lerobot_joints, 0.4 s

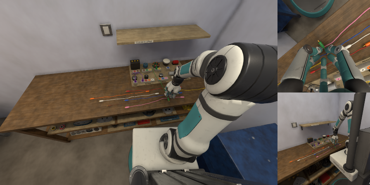R joints 13 7 130 1 41 -21, 445 -89 80, 3 0 -100, 99 13 3, 24, tips 0 -20 147, 19 -6 147, 11 16 147, -12 16 147, -19 -6 146. Torso joints 587. Base. Camera 14 184 723, 58 -2 -81, -3 -100 0
{"j1.pos": 13.5, "j2.pos": 6.9, "j3.pos": 129.9, "j4.pos": 0.8, "j5.pos": 41.4, "j6.pos": -21.3, "grip.pos": 15, "thumb_x.pos": 0.0, "thumb_y.pos": -19.9, "thumb_z.pos": 146.9, "index_x.pos": 18.8, "index_y.pos": -5.8, "index_z.pos": 146.6, "middle_x.pos": 11.5, "middle_y.pos": 16.1, "middle_z.pos": 147.0, "ring_x.pos": -11.9, "ring_y.pos": 15.9, "ring_z.pos": 146.7, "little_x.pos": -18.8, "little_y.pos": -6.3, "little_z.pos": 146.2, "t1.pos": 587.3, "forward.pos": 0.0, "left.pos": 0.0, "turn_left.pos": 0.0}

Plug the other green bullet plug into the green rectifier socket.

{"j1.pos": 13.5, "j2.pos": 8.3, "j3.pos": 129.8, "j4.pos": 0.9, "j5.pos": 40.4, "j6.pos": -21.4, "grip.pos": 15, "thumb_x.pos": 0.0, "thumb_y.pos": -20.4, "thumb_z.pos": 146.5, "index_x.pos": 19.1, "index_y.pos": -6.4, "index_z.pos": 147.0, "middle_x.pos": 11.8, "middle_y.pos": 16.4, "middle_z.pos": 147.0, "ring_x.pos": -12.1, "ring_y.pos": 16.2, "ring_z.pos": 147.1, "little_x.pos": -19.5, "little_y.pos": -6.3, "little_z.pos": 146.2, "t1.pos": 587.4, "forward.pos": 0.2, "left.pos": 0.0, "turn_left.pos": 0.0}
